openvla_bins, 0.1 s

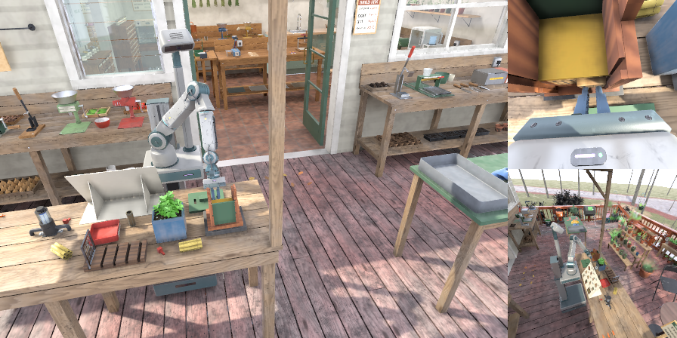R -190 165 1606, 12 99 0, -98 12 -16, 13. Base. Camera 1034, -3 -86 -51

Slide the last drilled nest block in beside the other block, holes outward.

128 129 125 128 128 128 29 128 128 128
